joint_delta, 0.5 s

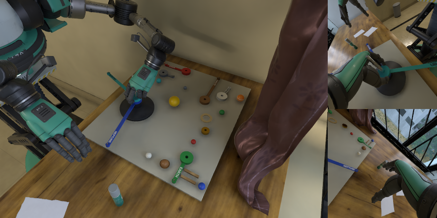R joints 54 37 -37 132 35 -109 54, 462 -119 172, 0 0 -100, 100 0 0, 96, tips 15 -12 123, 21 106 124, 4 106 125, -13 107 122, -28 104 102. L joints 67 56 -59 97 110 -84 -53, 447 182 82, -24 1 -97, 3 100 0, 37, tips 15 -20 124, 24 -71 125, 6 -73 125, -10 -43 56, -22 -41 51. Torso joints 189. Base. Camera 835 -269 641, -34 58 -74, 86 50 0

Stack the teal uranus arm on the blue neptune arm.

L533502523513520463537508t500505500i500494500m500495500r500500500l500500500 B500500500
